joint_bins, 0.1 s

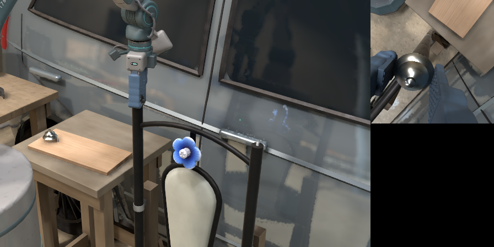R joints 29 37 99 1 45 60, 526 -276 995, -1 1 -100, 100 0 -1, 46. Torso joints 261. Base. Camera -802 -616 1623, 88 14 -46, 17 -99 3

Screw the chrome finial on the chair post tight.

130 128 128 129 128 169 101 128 128 128 128
